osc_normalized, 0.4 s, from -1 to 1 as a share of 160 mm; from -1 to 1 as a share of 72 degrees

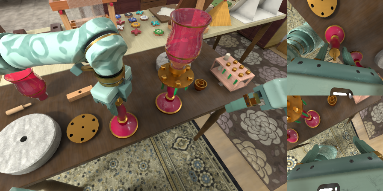R 393 -239 216, 32 9 -94, 26 -97 0, 110. L 396 112 146, 1 0 -100, 95 -32 1, 46. Base. Camera 174 9 506, 59 7 -80, 12 -99 0

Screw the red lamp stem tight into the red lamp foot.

[0.000, 0.000, 0.000, 0.000, 0.000, 0.000, -1.00, -0.007, 0.002, -0.002, -0.005, 0.006, 0.616, 0.17, 0.000, 0.000, 0.000]
